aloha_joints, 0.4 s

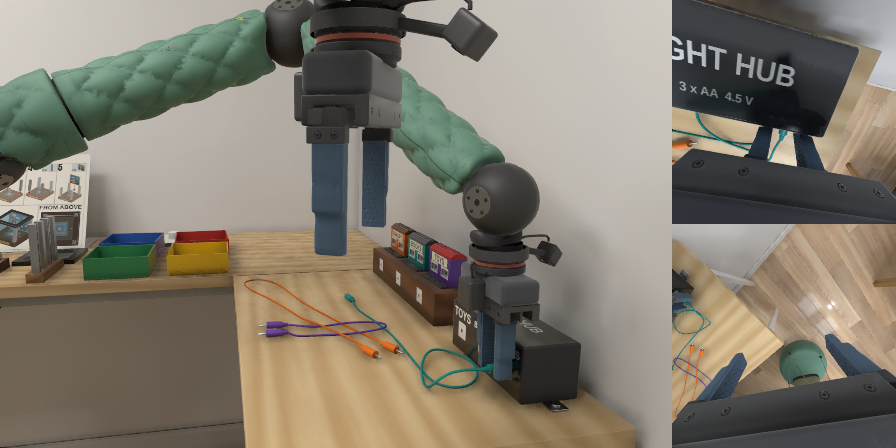R joints 102 24 -86 98 -79 97 -104, 739 48 258, 0 0 -100, 0 -100 0, 110. L joints -59 143 37 94 115 -57 68, 847 319 42, 2 1 -100, 50 -87 0, 29. Torso joints 554. Base. Camera 847 -340 325, -30 94 -17, 95 31 0
[-1.027, 2.494, 0.641, 1.636, 1.999, -1.002, 1.193, 0.26, 1.772, 0.412, -1.502, 1.719, -1.374, 1.688, -1.817, 1.00, 0.554, 0.000, 0.000, 0.000]

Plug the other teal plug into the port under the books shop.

[-1.001, 2.483, 0.637, 1.654, 2.004, -1.014, 1.210, 0.26, 1.772, 0.412, -1.502, 1.719, -1.374, 1.688, -1.817, 1.00, 0.554, 0.000, 0.000, 0.000]
